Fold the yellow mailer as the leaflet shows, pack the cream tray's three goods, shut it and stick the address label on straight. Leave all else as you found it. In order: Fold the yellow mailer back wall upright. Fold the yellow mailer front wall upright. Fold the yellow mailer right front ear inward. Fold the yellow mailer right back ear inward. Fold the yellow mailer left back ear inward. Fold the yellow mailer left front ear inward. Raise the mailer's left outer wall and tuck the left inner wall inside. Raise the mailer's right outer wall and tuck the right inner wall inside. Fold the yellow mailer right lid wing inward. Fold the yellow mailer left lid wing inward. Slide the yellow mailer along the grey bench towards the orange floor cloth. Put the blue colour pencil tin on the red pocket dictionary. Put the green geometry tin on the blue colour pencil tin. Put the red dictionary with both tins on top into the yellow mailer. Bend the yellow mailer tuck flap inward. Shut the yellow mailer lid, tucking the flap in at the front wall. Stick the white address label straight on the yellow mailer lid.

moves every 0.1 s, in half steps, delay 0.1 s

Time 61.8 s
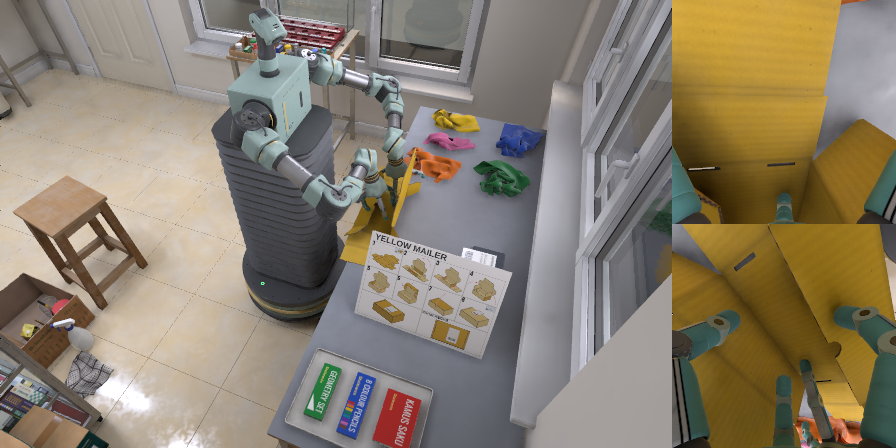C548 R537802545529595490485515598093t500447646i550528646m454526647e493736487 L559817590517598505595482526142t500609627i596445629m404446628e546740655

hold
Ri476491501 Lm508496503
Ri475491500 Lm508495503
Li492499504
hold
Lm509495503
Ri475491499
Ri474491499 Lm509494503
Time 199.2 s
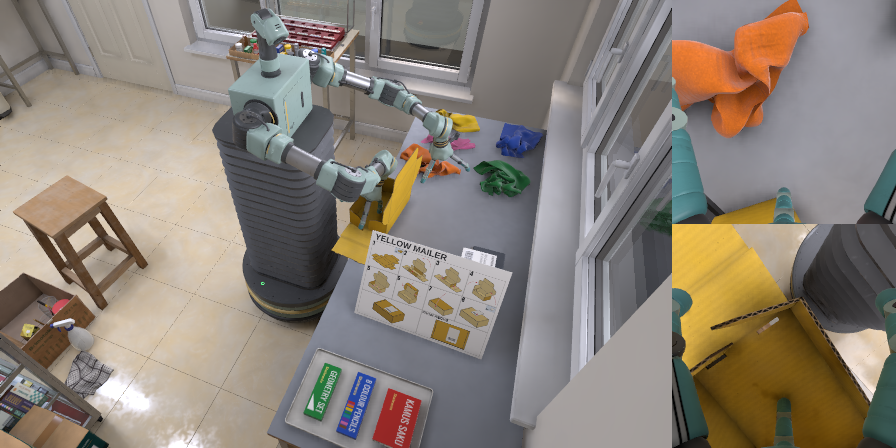C548 R516807544465592484503518598142t500408641i579546641m422545641e504725498 L602800601518597514592488462142t500608627i592447633m408447633e547739648

L494520452497518505500
Rm497502499 L486524431496524507500
Rm496503498 L477522419496526507500
R493516496 L465514415496524507500
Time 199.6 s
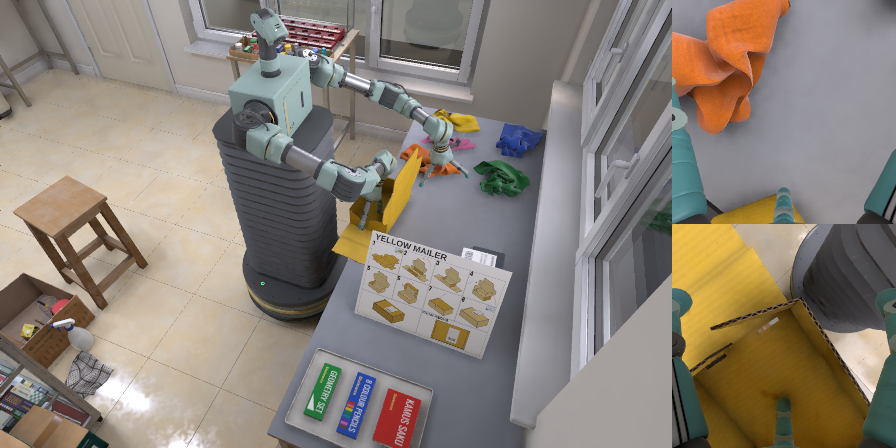C548 R516807544465592484503518598142t500408641i579546641m422545642e504725498 L601803595517598511588490454142t500608627i592447633m408447633e547740644

R495512497 L458508419497522505500
R494508499 L458502438497516505500
R496506499m495503497 L461500461
R500506498 L474500486
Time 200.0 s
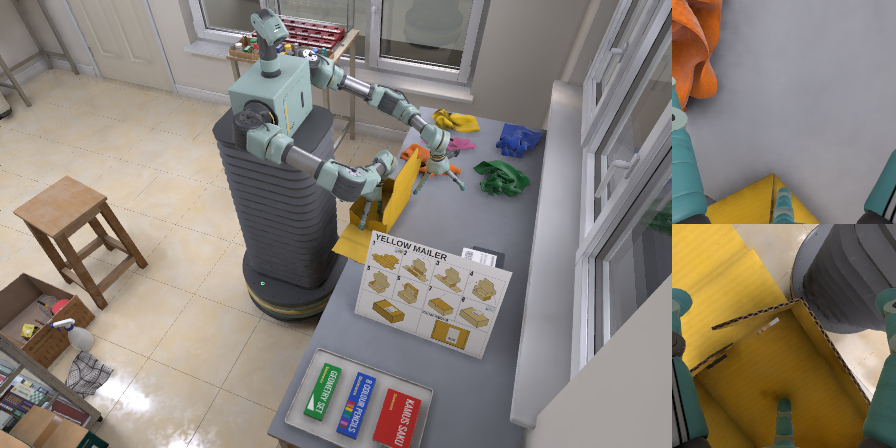C548 R516807544464592484503518598142t500408641i579546641m422545642e504725498 L595804582515599508583492445142t500608627i592447633m408447633e546742636

R505508495m495503497 L487498505
R510510494 L495498515
R510510492 L496498518
R510510492m492503496 L496498518m496497494
